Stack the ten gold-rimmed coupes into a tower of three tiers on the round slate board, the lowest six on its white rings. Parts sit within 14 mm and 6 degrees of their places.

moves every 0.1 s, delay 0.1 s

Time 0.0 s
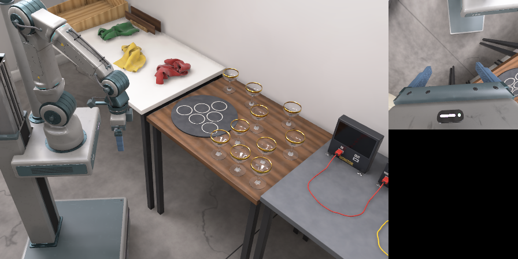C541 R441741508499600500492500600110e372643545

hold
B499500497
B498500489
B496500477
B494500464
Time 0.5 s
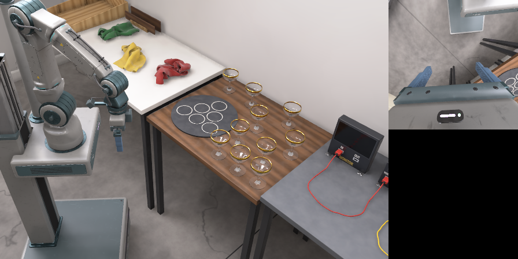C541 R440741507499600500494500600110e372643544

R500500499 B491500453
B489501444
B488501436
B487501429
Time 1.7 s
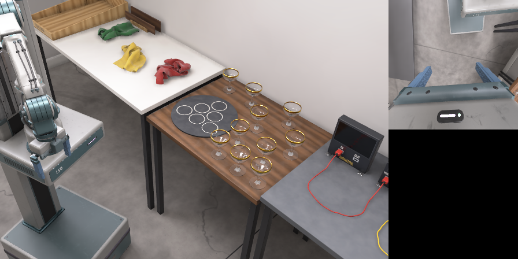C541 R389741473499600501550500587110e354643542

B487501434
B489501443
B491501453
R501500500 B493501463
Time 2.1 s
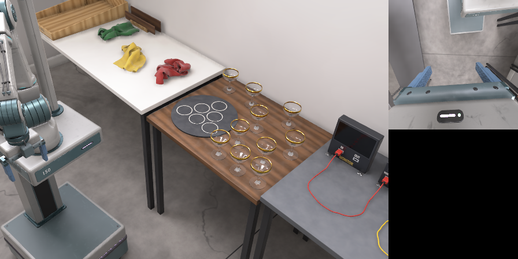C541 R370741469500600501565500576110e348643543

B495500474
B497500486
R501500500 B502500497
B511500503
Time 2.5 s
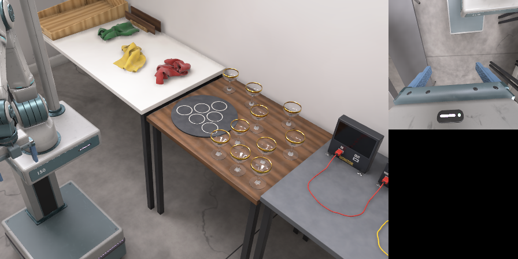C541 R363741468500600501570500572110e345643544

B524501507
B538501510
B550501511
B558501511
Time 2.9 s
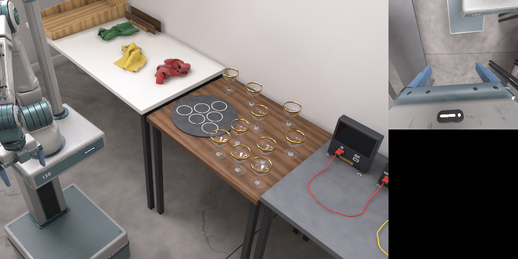C541 R373741462500600500568500573110e351643539

B564501514
B568501516
B570501516
B568501516
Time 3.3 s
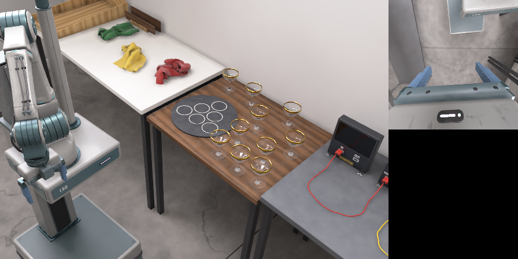C541 R396741445499600501565500576110e370643522

B563501515
B555501513
B546501510
B534500508
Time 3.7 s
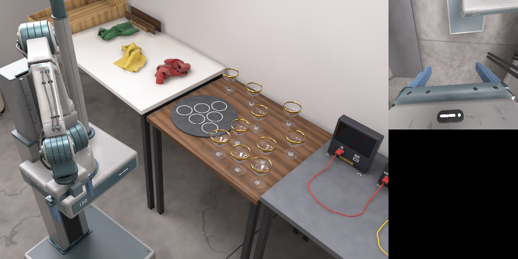C541 R419741431499600501562500579110e391643506

B522500504
B509500502
B502500506
B501500512
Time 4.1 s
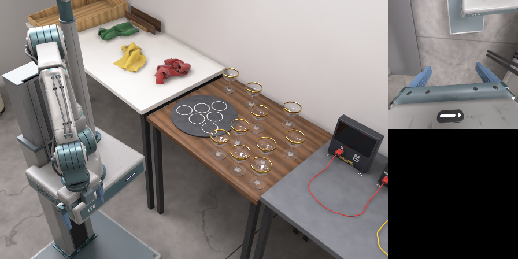C541 R426741426499600501561500579110e399643500

B504500521
B507500529
R501500500 B509501536
B510501543
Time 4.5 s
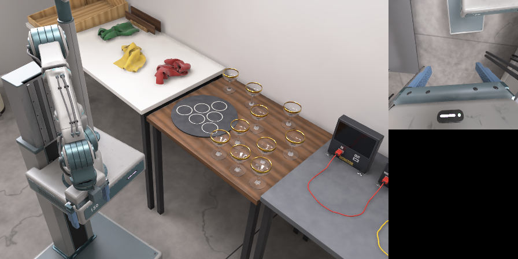C541 R432741428499600501556500583110e400643500

B511501549
B513501554
B515501560
R501500500 B516501566
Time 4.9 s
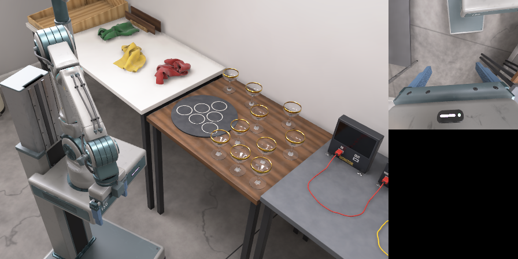C541 R448741432499600500544500590110e405643498

B517501571
B518502576
B519502580
B519502583
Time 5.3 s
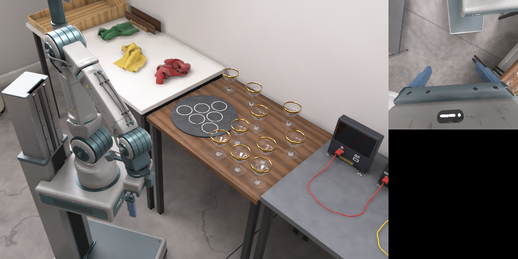C541 R468741441499600500524500597110e413643498

B520502584
B520502587
B521502589
B521502590
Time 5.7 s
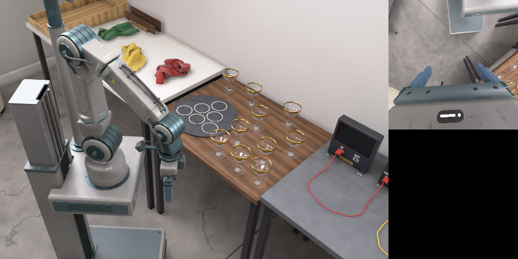C541 R490741457499600500500500600110e422643499

B521502590
B521502589
B521502588
B521502586
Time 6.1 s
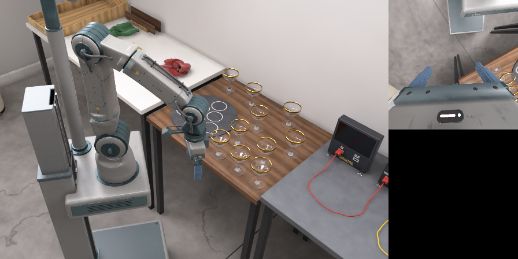C541 R507741479499600500475500597110e431643503

B520502583
B519502580
B517502576
B516502572
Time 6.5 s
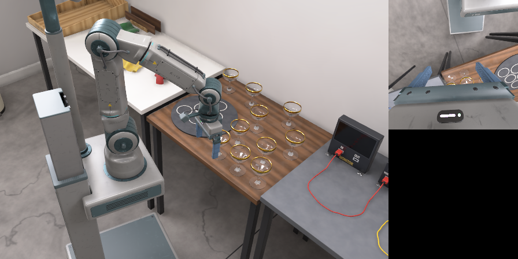C541 R518741503499600500453500588110e439643508

B515502567
B515502561
B513502555
B511502548
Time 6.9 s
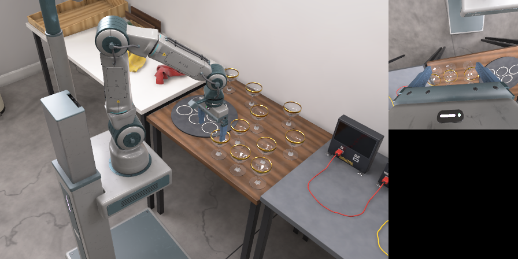C541 R522741523499600499438500578110e444643514

B509502542
B508502536
B507501528
B505501520
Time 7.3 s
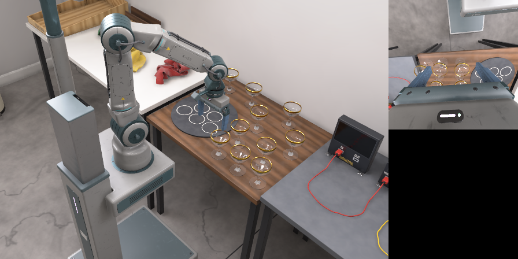C541 R523741536499600499429500571110e446643518

R500500499 B502501513
hold
hold
hold
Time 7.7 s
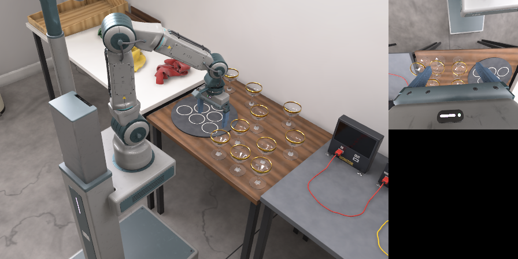C541 R523741539499600499427500569110e447643519

hold
hold
hold
R501501501 B500500500
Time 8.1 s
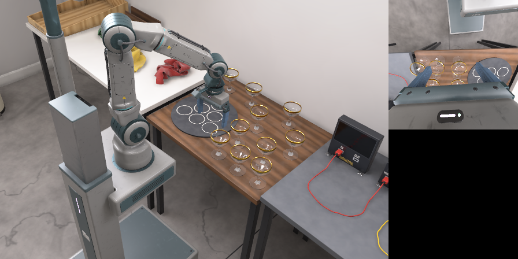C541 R523741539499600499427500568110e447643519

R505509507500497500500
R509518515500493500500
R513527524500489500500
R515532529500486500500
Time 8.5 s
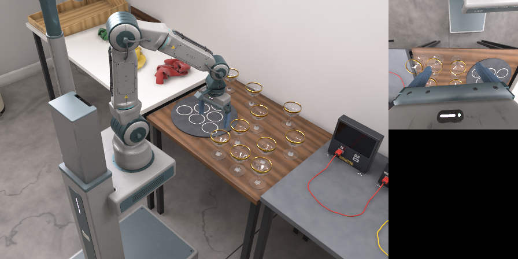C541 R525745543499600499423500564110e451643522

R516536531500484500500
R516538531500483499500
R514538528501484499500
R512537523501484499500
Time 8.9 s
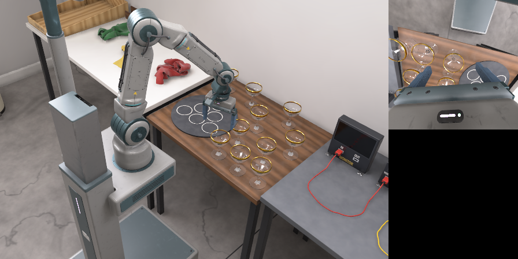C541 R532760555500600499411500545110e465645534

R508534515501487500500
R504528508500491500500
R501518502500495500500
R500509500
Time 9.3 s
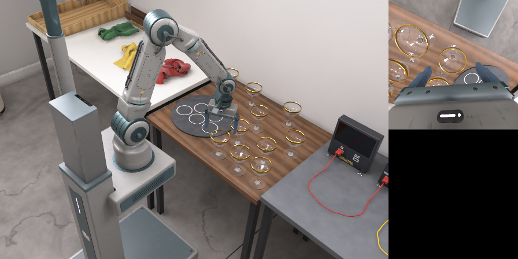C541 R534773561499600499405500530110e477650543

hold
R500500500
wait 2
R500509499
R501519498
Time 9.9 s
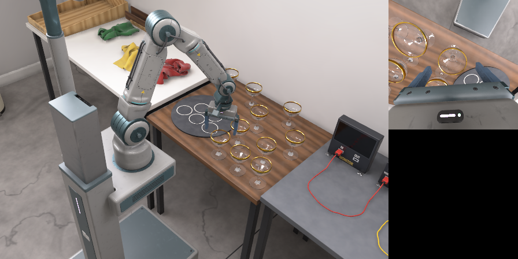C541 R535774561500600500404500529110e478650544

R501525499
R501523500
R500517500
R500511500
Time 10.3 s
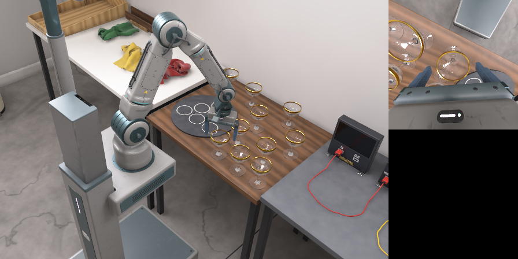C541 R535782560499600500404499529110e484653547

R500505500
hold
hold
R500500500500500500460
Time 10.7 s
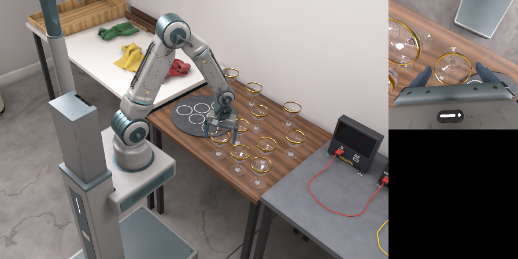C541 R535786560500600500404500529110e487655548

R500500500500500500460
R500500500500500500460
R500500500500500500490
R500498500500500500490
R500491500500500500490
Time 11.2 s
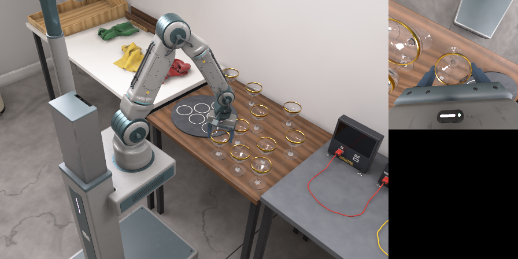C541 R535786560500600500404500529083e487655548

R499482501
R497477506500501500500
R494478514500502500500
R489484526500504500500
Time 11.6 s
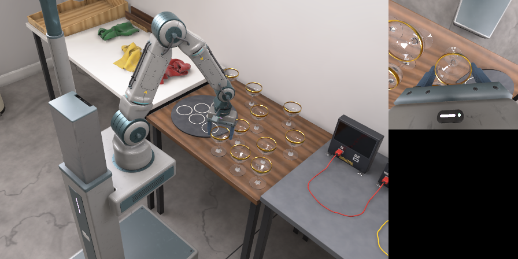C541 R534780561500600500404500529083e482652546

R484489536500505500500
R480493545500506500500
R479495551500506500500
R477496554501505500500
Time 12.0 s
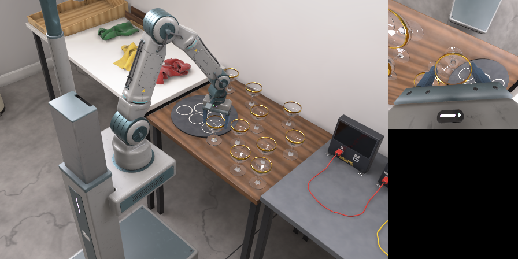C541 R529775574500600499407500536083e476651549

R477496556501505500500
R477495555501505500500
R478495553500506501500
R480496549500506501500
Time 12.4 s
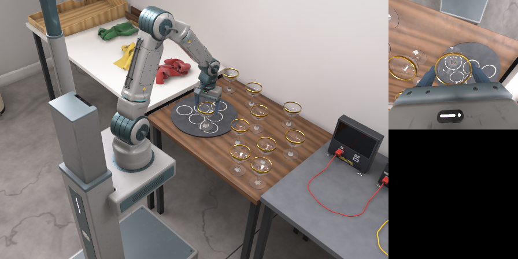C541 R520773596500600500410500543083e472652557

R482497544500506500500
R485503537501505500500
R488509530501505500500
R493514519500504500500
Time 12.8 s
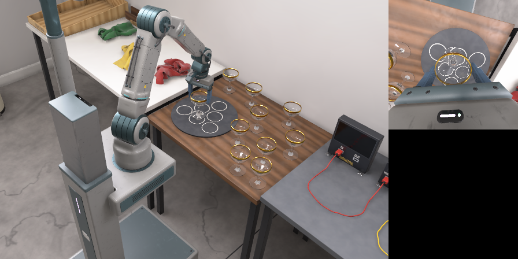C541 R512772614500600500413500550083e470655565

R497514509500503500500
R499510502
R500505500
hold
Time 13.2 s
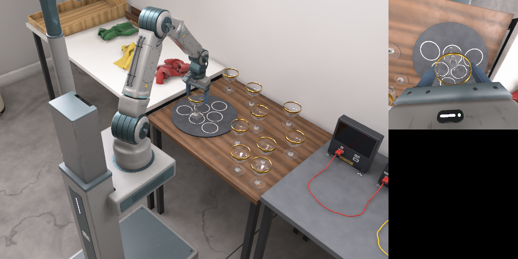C541 R510778620500600500416500554083e470659571

hold
R500500499
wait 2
R502504500
R503509499499500500500
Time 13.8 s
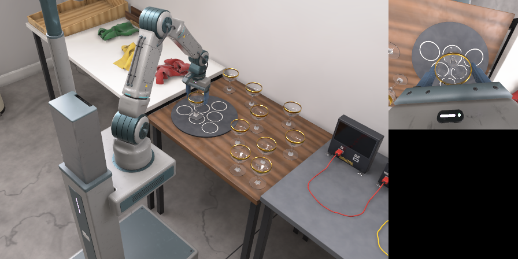C541 R510779620500600500416500554083e471659571

R503511500
R502509500
R501506500
R500504500500500500527
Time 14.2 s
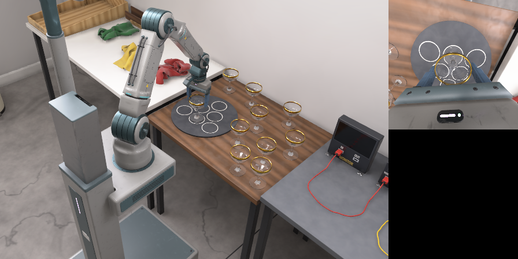C541 R511782620500600499416500554083e472661573

hold
hold
hold
R500498499e496499501
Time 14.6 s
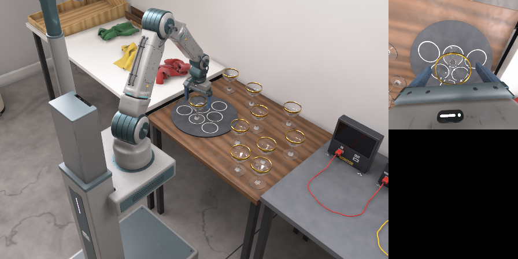C541 R511783620500600499416501554110e472661574

R500488500
R501476499
R507468493500501500500
R517468485500502500500
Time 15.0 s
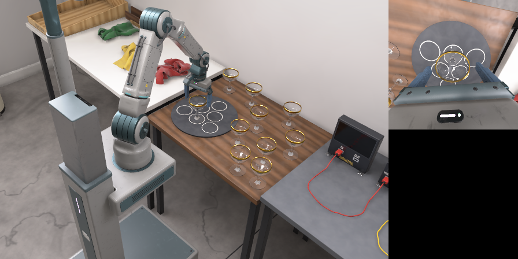C541 R511779620500600499416500554110e470659572

R529473475500503500500
R538479467500504500500
R543490461500504500500
R545499460500504500500
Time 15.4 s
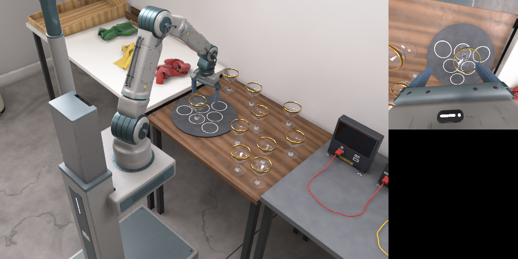C541 R521768611500600499418500557110e471655564

R546504460500504500500
R546505461500504500500
R546505460500504500500
R545506461499505500500
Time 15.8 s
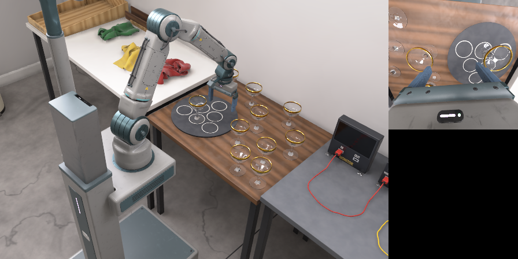C541 R540768595500600500421500561110e480656560

R539508466500505500500
R530512474500504500500
R518515484500503499500
R509515492500502499500
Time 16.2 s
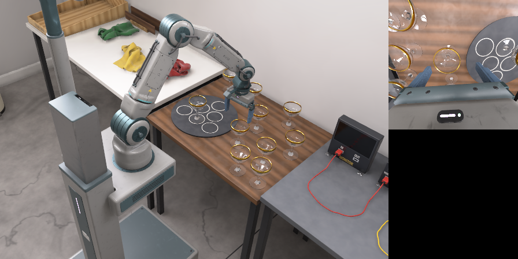C541 R555771581499600500425499566110e490660558

R502511498
R501506500500501500500
hold
R500501500
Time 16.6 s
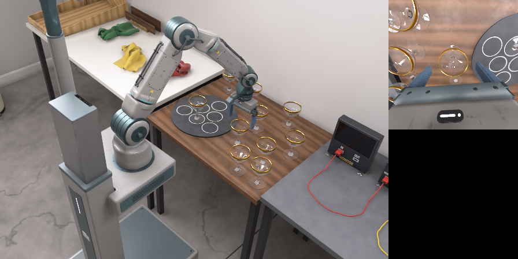C541 R558776579499600500427500568110e493662559

hold
hold
R499507500
R499515500
R500519500
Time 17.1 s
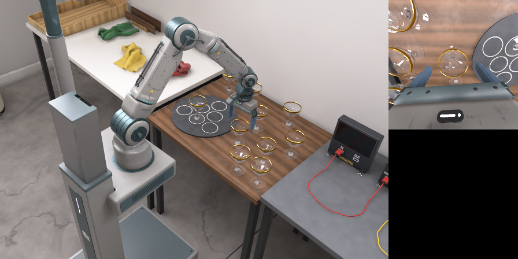C541 R557778579499600500427500568110e494662559

R501518500
R500514500
R499510500
hold
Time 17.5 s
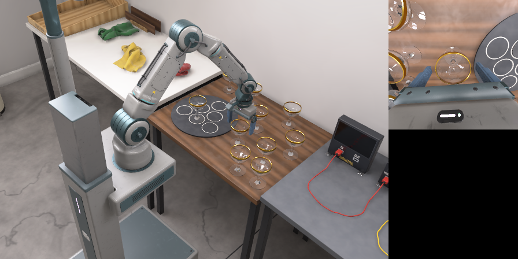C541 R558785579499600499427500568110e497665561

hold
hold
R500500500500500500460
R500500500500500500460
R500500500500500500460
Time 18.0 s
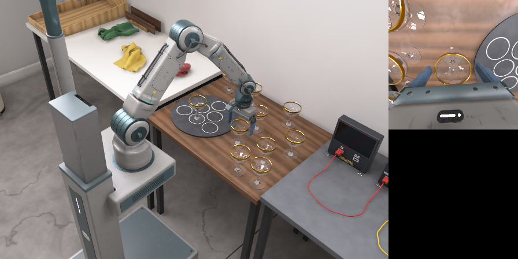C541 R557785579499600499427500568102e497666561

R500500500500500500490
R500496500500500500490
R500488501500500500490
R499481504e488493501
